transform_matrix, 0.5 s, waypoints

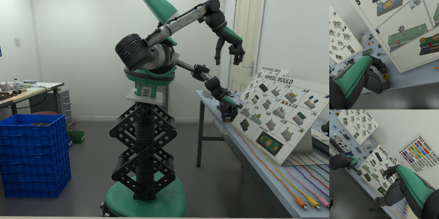R 331 -344 1125, 1 0 -100, 97 26 1, 68, tips 15 5 124, 23 88 125, 6 88 125, -10 40 66, -21 39 59. L 427 -137 815, 0 1 -100, -96 -26 -1, 30, tips 15 -24 124, 24 -69 125, 6 -69 125, -10 -41 66, -21 -39 60. Base. Camera 60 -1244 1164, 2 97 -26, 100 -2 2
right matrix: -0.261 0.965 0.008 0.331 0.965 0.261 0.002 -0.344 0.000 0.008 -1.000 1.125; gripper: 0.068; thumb: 0.015 0.005 0.124; index: 0.023 0.088 0.125; middle: 0.006 0.088 0.125; ring: -0.010 0.040 0.066; little: -0.021 0.039 0.059
left matrix: 0.263 -0.965 0.004 0.427 -0.965 -0.263 0.007 -0.137 -0.006 -0.006 -1.000 0.815; gripper: 0.030; thumb: 0.015 -0.024 0.124; index: 0.024 -0.069 0.125; middle: 0.006 -0.069 0.125; ring: -0.010 -0.041 0.066; little: -0.021 -0.039 0.060
base: 0.000 0.000 0.000

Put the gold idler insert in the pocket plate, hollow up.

right matrix: -0.262 0.965 0.008 0.331 0.965 0.262 0.002 -0.344 0.000 0.008 -1.000 1.125
left matrix: 0.264 -0.964 0.006 0.427 -0.964 -0.264 0.009 -0.137 -0.008 -0.008 -1.000 0.818; gripper: 0.026; thumb: 0.015 -0.027 0.124; index: 0.024 -0.066 0.125; middle: 0.006 -0.065 0.125; ring: -0.010 -0.041 0.065
